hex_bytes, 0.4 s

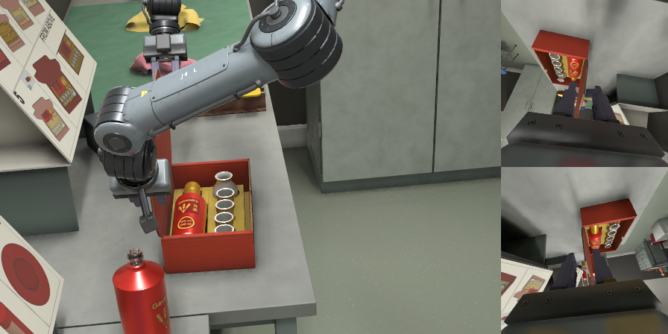R -234 728 1718, 1 74 -67, 100 1 2, 32. L -223 729 1250, -2 74 67, -100 0 -3, 32. Base. Camera 954, -3 48 88, 100 7 0

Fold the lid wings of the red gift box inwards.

829801828800800800A88822803829800800800A8B800800800
